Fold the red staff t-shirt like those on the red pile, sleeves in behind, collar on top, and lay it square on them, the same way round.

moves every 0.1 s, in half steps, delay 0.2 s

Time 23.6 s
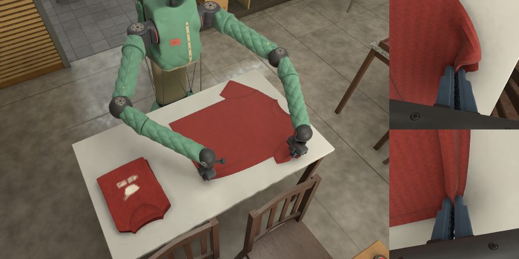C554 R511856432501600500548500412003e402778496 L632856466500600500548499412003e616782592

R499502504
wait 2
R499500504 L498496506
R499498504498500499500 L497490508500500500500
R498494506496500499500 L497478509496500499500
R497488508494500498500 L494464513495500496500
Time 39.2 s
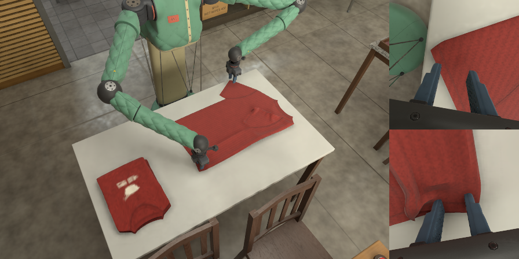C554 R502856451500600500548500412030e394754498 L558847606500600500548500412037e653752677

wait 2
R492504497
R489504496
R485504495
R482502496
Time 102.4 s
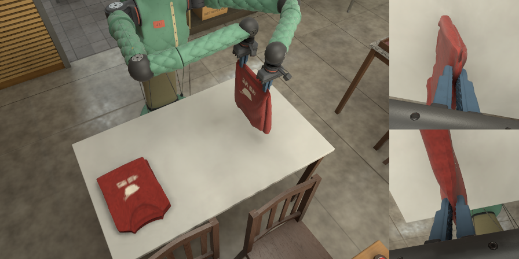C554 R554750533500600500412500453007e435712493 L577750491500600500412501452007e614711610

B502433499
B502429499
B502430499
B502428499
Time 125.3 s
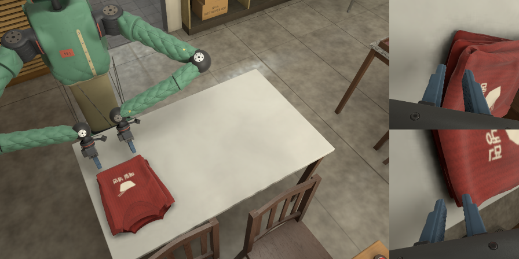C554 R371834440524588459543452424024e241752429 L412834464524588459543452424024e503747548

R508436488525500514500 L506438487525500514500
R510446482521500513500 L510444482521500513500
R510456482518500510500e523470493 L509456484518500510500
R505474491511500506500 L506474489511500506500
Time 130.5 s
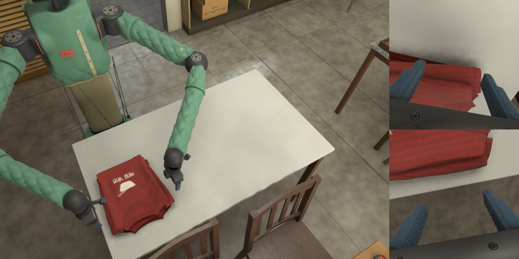C554 R384825368511599507550500413079e267747424 L469830413489599494549500413079e498747540

R495544503516500471504 L502536507484500529504
R497544503516500471500 L501536504484500531500
R497544503518500470503 L497536503482500530500
R499544504518502470500 L497536503483500528503e486566510
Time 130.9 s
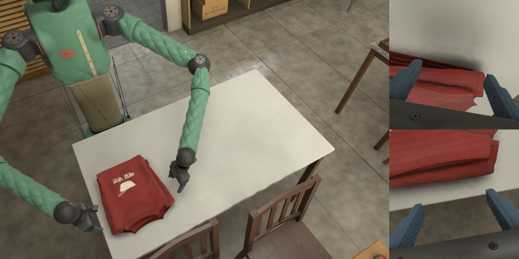C554 R383835367532593518550500413087e260760426 L470838414469593483549500413087e501758548

R501544503516502469500 L497534503483500528500e483564507
R503542505516500471500 L495532503483498528500e480568504
R503536505514500475500 L493530502485498527500e477566499
R503524505511500480500 L496522501488500519500
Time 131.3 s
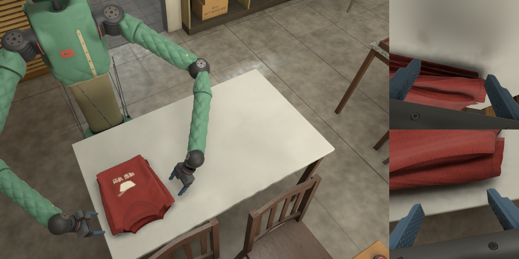C554 R383846368551581529549500413090e258773430 L469846415449581472549500413090e501770555

R504516506506500487500 L494512498492500512500
R511512510 L485508495
R521510513 L475510492
R525506514 L472508489
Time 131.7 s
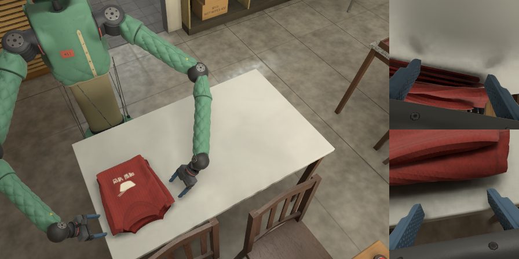C554 R384852368562570536550500413090e259782433 L469852414438570465550500413090e499780558

R525502514 L473504487
R522498516 L475498488
R518494514 L478494491
R513486511497500503500 L483486494502500494500
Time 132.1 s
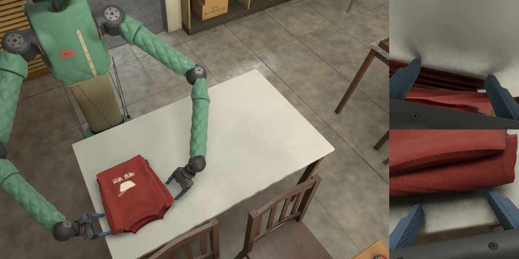C554 R389854371562570536550500413090e262784434 L463854412438570465550500413090e497782555

R508482507493500508500 L490480499506500489500
R503478503491500516500 L494478500509500484500e493468464
R501478503489500522500 L496478499511500478500e493458458
R503476503485500527500 L494476498514500475500
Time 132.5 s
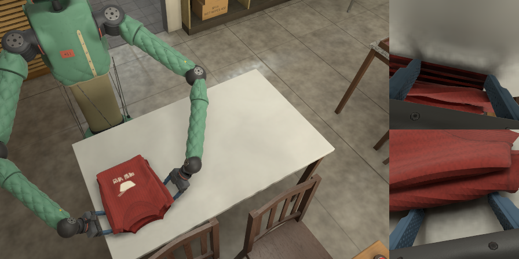C554 R393853373560572534550500413090e263782433 L460853410441573466550500413090e496780553

R503480503482500530500 L496478501517500472500
R503480503482500530500 L496482501519500468500
R503484505481500532500 L494484500519500466500
R504486506481500534500e563454487 L492488498519502466500e469458433
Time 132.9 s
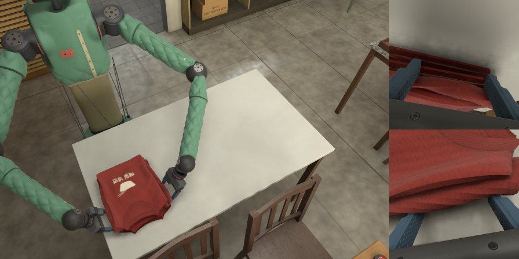C554 R393849373545585526550500413090e265772429 L459849410455585474550500413090e497768547

R506488506481500534500e571456489 L492490498519502466500e464460430
R505492504481500532500 L492492499519500466500e459468432
R505494504481500532500 L492492499519500468500e455474431
R504492506484500531500 L492492498516500471500
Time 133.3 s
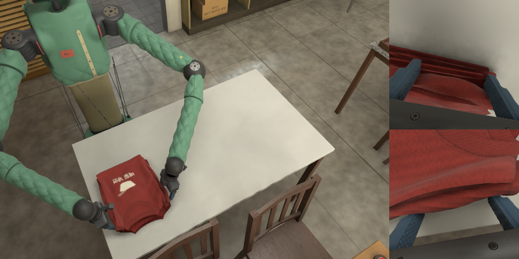C554 R395847374520597511549500413090e275759425 L458847409480597489549500413090e492755534

R504492506486500525500 L492492498514500475500
R503494503491500514500 L496494501509500486500
hold
hold
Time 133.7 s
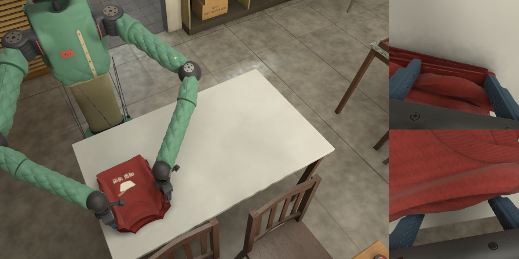C554 R396846374502600501549500413090e283754425 L457846408498600499550500413090e488750527

hold
hold
hold
L497500501
hold
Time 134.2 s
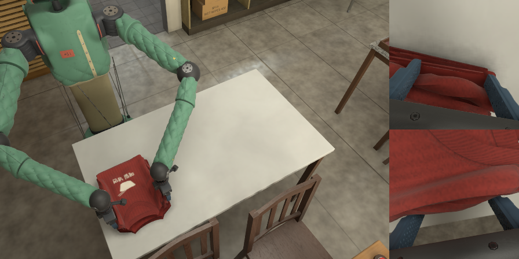C554 R396846374500600500549500413090e284753425 L456846408500600500549500413090e487750526

hold
hold
R496496501 L501496503
R492496499 L504496506
R486494498 L510494507
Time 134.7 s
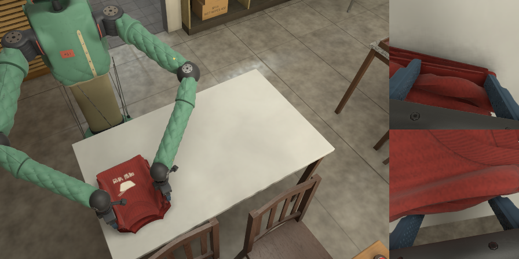C554 R396846374500600500549500413090e284753425 L456846408500600500549500413090e487750526

R481492494 L515492511
R478486491 L521488513
R476480490 L525484514
R476472490 L523478514
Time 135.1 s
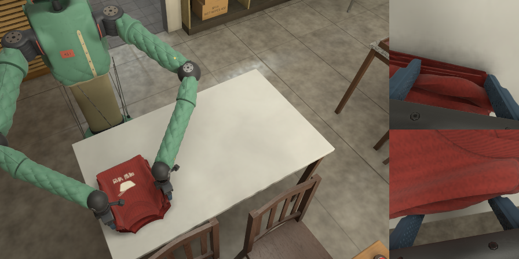C554 R393846373500600500549500413090e282753425 L458846409500600500549500413090e488750527

R476466490 L520474515e499494497
R478460491 L519468512
R482456492 L517462512
R483450494 L513458511
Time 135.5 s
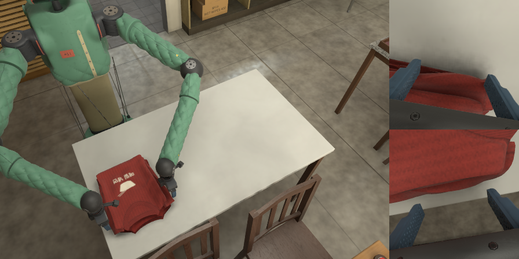C554 R388840370500600500549500413090e276749424 L464841412500600500549500413090e492746532

R487444496 L514458509
R490448497 L510460507
R494456500 L506464506
R494466500 L501472503
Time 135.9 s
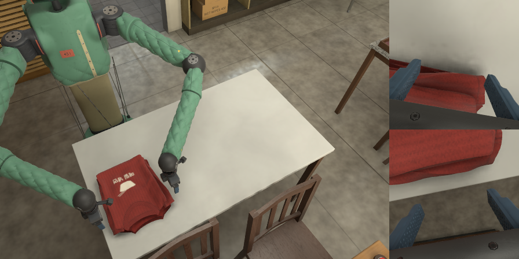C554 R385830369500600500549500413090e273745424 L467834414500600500549500413090e494743534

R496476499 L501480503
L499490502
R499494502
hold
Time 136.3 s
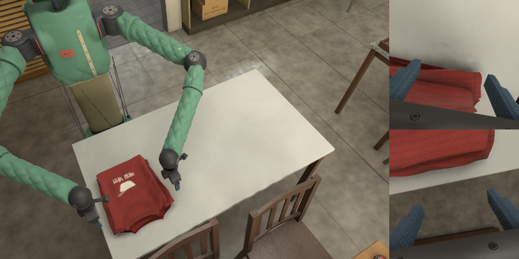C554 R384824368500600500549500413090e271742423 L468828414500600500549500413090e495741536

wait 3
L499496502
hold
L499496502
hold
hold
R499498502503502499500 L499496502498502499500
R499498502504504499500 L499496502496504501497
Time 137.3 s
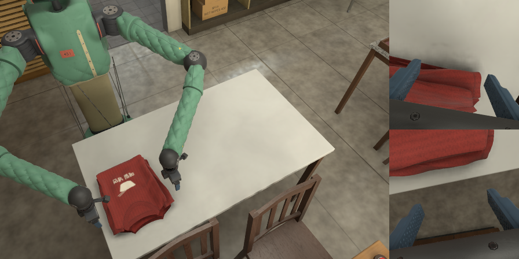C554 R384823368500600500549500413090e271742423 L468828414500600500549500413090e495741536

R497498503509510499500 L502496501491510501500e497510497
R499498504512516495497 L503496499487516502500
R497500501516522495500 L501496496482522505500
R499500502521524494500 L500496494479524506500
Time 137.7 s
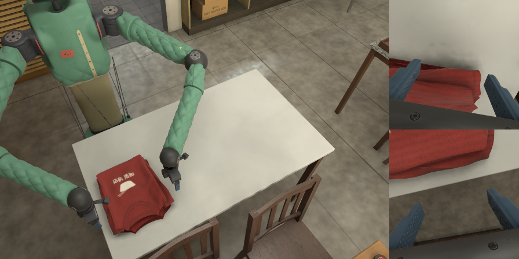C554 R384824369502600506543505410086e271744423 L469828414499600494543495410090e497741538

R501500504523526495500 L501500496479526506500
R499502504521526494496 L499498496479528506495
R501502503521528494500 L500496494477528507500e506524514
R501502503523528495500 L497498495477526507500
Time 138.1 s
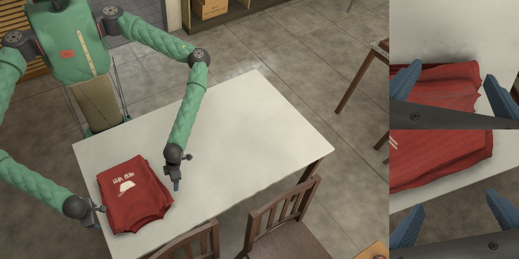C554 R384824369509597521525518405083e272748424 L469828412492598480525482405082e501745545

R503502503523526493500 L497498495477526507500
R504502501521526492496 L498500493477526505496
R506504502521528494500 L496500492477528505500
R506504502523528495500 L494498492477528507500
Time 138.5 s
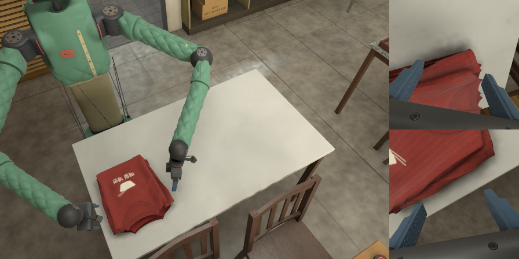C554 R385825369519592534507533406079e272753424 L469829411482592466507467406078e504749551

R506502502523526493500 L494500494477526507500
R508502502523528493496e527528507 L492500493477526507497
R508504502521528494500 L492500493477528505500
R510502503521528494500 L492500493477528505500
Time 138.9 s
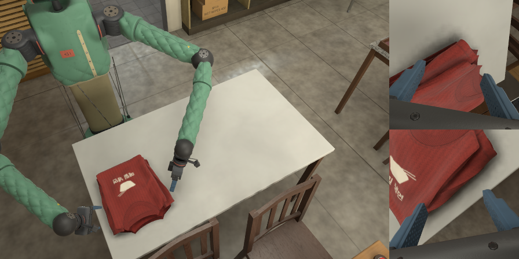C554 R387827369531584544490549413075e272758425 L468829409469585456490452413075e505756556

R510506503523528493500 L492500493477526507500
R508504501523528493497 L492502493477528507496e482554490
R510506501521526494500 L490502493477528505500e480550485
R511506499521526494500 L487500494477526505500
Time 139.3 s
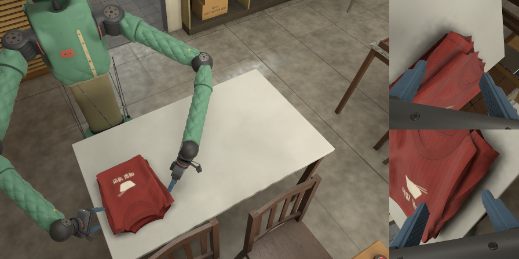C554 R389828369543576549477562425071e272761426 L467830407457576451477439424071e505763559

R512506502523528493500 L487500494477526507500
R512504502521528492500 L487502494477528507500
R513506500521528492500 L486504491477528505500
R513506500523526493500 L488504492477526505500
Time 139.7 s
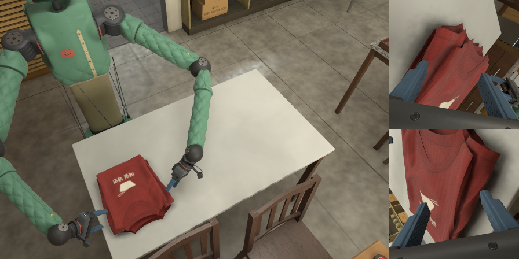C554 R392830369558564551466576444072e269769428 L464831405442564450466425444071e501775559

R515508500523528495500 L487504494477528505500
R515508500521526494500 L485504493479526506500e461542458
R513504500517522493500 L487502494481522507500e464532457
R510504501514518496500 L489502494484518505500
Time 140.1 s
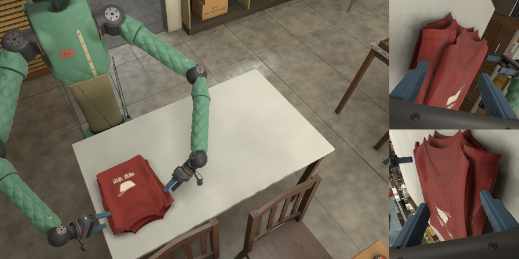C554 R395832368569554548460584463072e268774429 L462832403431554452460416462071e497783557

R508500502509514497500 L494500498489512503500
R507500504507508498500 L492500499494508500500
R512508508503504499500 L485506495
R521514513 L476514490
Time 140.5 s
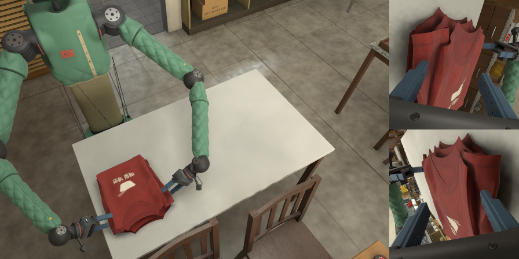C554 R398833368576547544459588476072e266778431 L461833402424548456459412476071e493787553

R521514513 L476514488
R518508510 L480508491
hold
R503496505 L496498501
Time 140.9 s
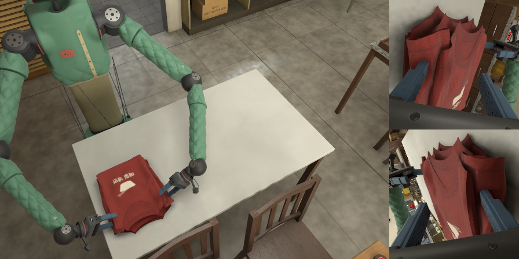C554 R402837370577547544459588477072e269780432 L456837399424548456459412477071e490790550

R499494504 L497496501
hold
hold
hold
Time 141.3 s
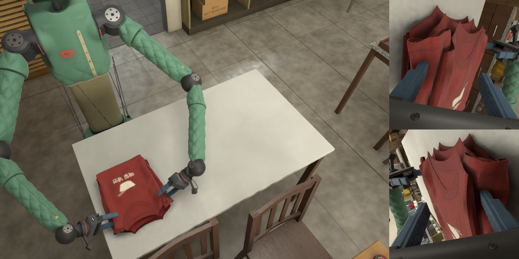C554 R403837370577547544459588477072e269780432 L455837399424548456458412477071e490790550

hold
R504496506 L494496500
R508496507 L489496496
R512496508500500500497 L485498495
R517496512 L481498494499500502500
R520496515 L479500493
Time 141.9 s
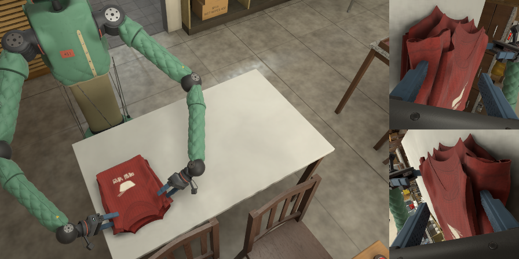C554 R403837371577548543459588476072e270780431 L455836399424548456458412476071e490790549

R520500515 L482502492
R520500515 L485502493
R520500515 L485502495
L488502498
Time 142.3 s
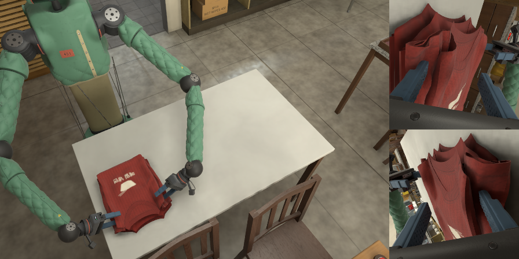C554 R406837372576548543458588476069e271780431 L452836398424548456458412476071e489790548

Le483502476
hold
hold
hold
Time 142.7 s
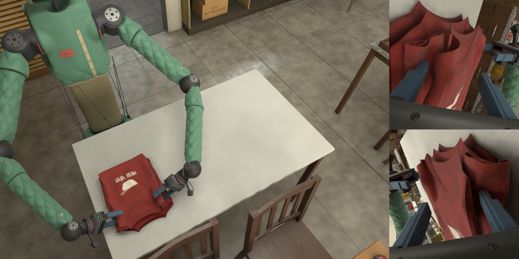C554 R408837373576548543458588476069e272780431 L450836397424548456458412476071e488790547

hold
R501498504
R496496501
R494494500
R492492499
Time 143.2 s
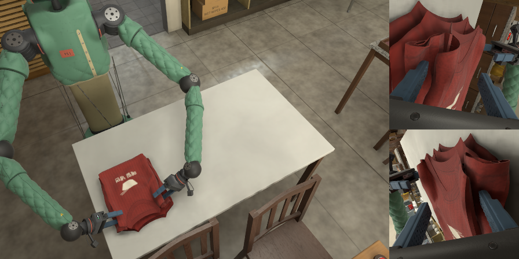C554 R407837373576548543458588476069e272780432 L450836397424548456459412477071e488790547

R496490501
R501488503
R506490506
R510494507
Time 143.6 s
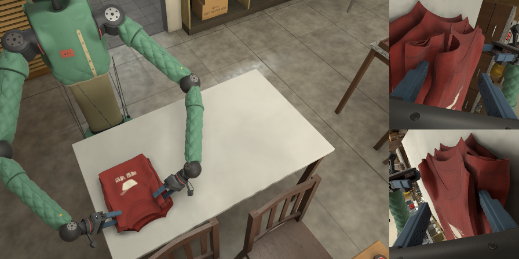C554 R407835373577547544459588477069e271780432 L450836397424547456459412477071e488790547

R510498507
R510498507
R510498507
R510498509
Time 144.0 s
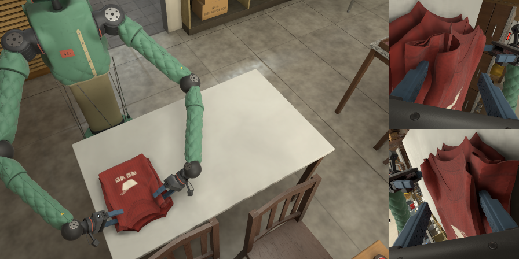C554 R409835374577547544459588477069e273780432 L450836397424547456459412477071e488790547

R506498506
hold
hold
hold
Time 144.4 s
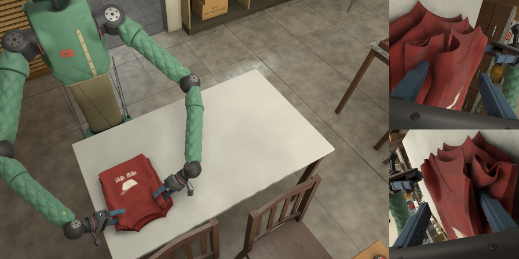C554 R411835375577547544459588477069e273780432 L450836397424547456459412477071e488790547

hold
R501498504
R504500506
R506500506
R508498507
R508498507
R510498507
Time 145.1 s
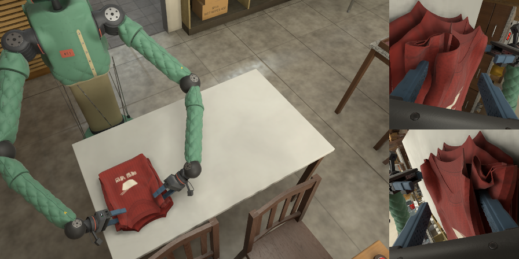C554 R412836375577547544459588477069e274781432 L450836397424547456459412477071e488790547

R510498507
R508498507
R504498506
hold
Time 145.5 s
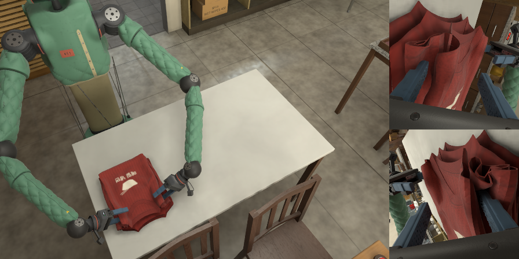C554 R414836376577547544459588477068e276781432 L450836397424547456459412477071e488790547

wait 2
R499494502 L496498501
R499490502 L497492501
R496488501 L499486504
R492486499 L503482505
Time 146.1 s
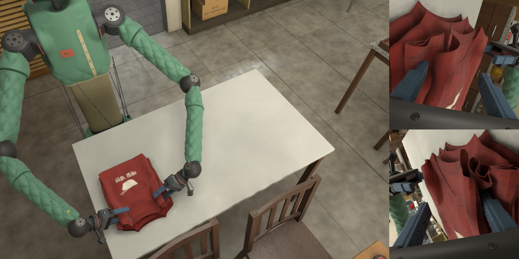C554 R415835377577547544459588477069e276781432 L450836397424547456459412477071e488790547

R487484496 L508482509
R483484494 L513484511
R477488493 L519488512
R474490490 L525490514
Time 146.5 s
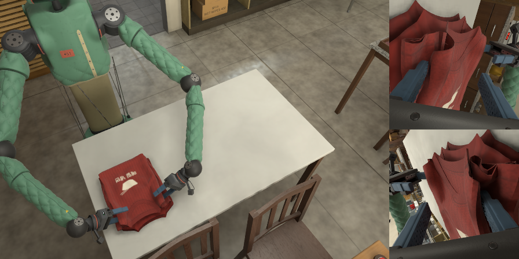C554 R413833376577547543459588477069e273779431 L452833398424547456459412477071e490789549

R471492486 L526492517
R471490486 L526490517e499496491
R469488486 L528486517e499494489
R467486485 L530484518e499494491
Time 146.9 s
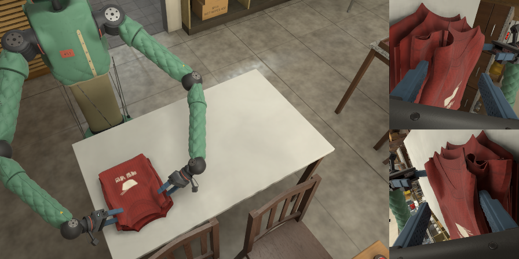C554 R408832373577547544459588477069e271779431 L457832400424547456459412477071e491788551

R467482485 L526482517
R470480488 L523480514
R478480491 L517480512
R483482493 L514480509
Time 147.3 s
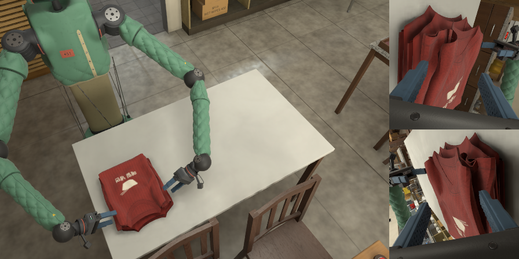C554 R401829369577547543459588477069e265777431 L463829404424547456459412477071e495786555

hold
hold
hold
L499496502
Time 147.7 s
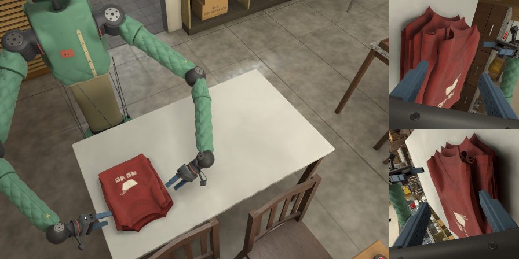C554 R398827368577547544459588477069e264776430 L466826405424547456459412477071e496785556

R499494504500500500503 L499494502
R503486505501500498500e530498497 L494486500499500502500
R511478506501500496507 L487478496497500503505
R522472511504500495500 L476472488496500505500
R530472518504500493504 L466470483496500507507
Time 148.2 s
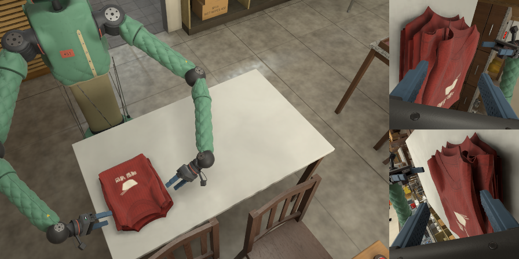C554 R399825368577546544460589477076e264775430 L465825404423546456460411477071e495785555

R539472521504500493500 L457472478496500507500e476506459
R545474523504500493504 L452476474496500507504e472510457
R548480526502500492500 L448480473496500507500e460530456
R548488528502500492504 L447488475496500507504e453540456
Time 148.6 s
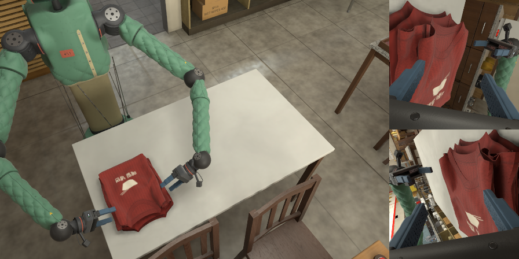C554 R405821371579542545464591480080e267775430 L459820401421542455463409479080e494785553

R545494525504500493500 L451494476496500507500
R539500521504500493500 L459502478496500507500
R529508516502500492500 L469508484496500505500
R521514513502500494500 L478514491496500505500
